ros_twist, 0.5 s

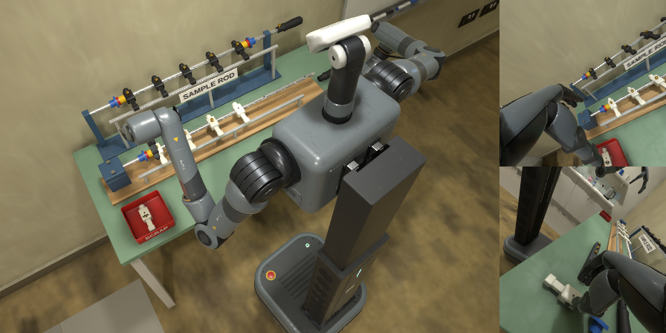R 346 -568 77, 0 1 -100, 9 100 1, 33, tips 17 23 124, 26 71 125, 6 72 125, -13 40 66. L 468 336 372, 0 0 -100, -100 0 0, 96, tips 17 13 122, 29 -106 123, 6 -107 125, -18 -107 121. Base. Camera -323 515 1390, 44 -30 -85, -63 -78 -4

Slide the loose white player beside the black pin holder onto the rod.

right_twist: {linear: {x: -0.057, y: 0.018, z: -0.055}, angular: {x: 0.00, y: 0.00, z: -0.02}}
right_gripper: {position: 0.032}
right_thumb: {thumb_x: 0.000, thumb_y: 0.000, thumb_z: 0.000}
right_index: {index_x: 0.000, index_y: 0.000, index_z: 0.000}
right_middle: {middle_x: 0.000, middle_y: 0.000, middle_z: 0.000}
right_ring: {ring_x: 0.000, ring_y: 0.000, ring_z: 0.000}
left_twist: {linear: {x: 0.000, y: 0.000, z: 0.000}, angular: {x: 0.00, y: 0.00, z: 0.00}}
left_gripper: {position: 0.096}
left_thumb: {thumb_x: 0.000, thumb_y: 0.000, thumb_z: 0.000}
left_index: {index_x: 0.000, index_y: 0.000, index_z: 0.000}
left_middle: {middle_x: 0.000, middle_y: 0.000, middle_z: 0.000}
left_ring: {ring_x: 0.000, ring_y: 0.000, ring_z: 0.000}
cmd_vel: {linear: {x: 0.000, y: 0.000}, angular: {z: 0.000}}
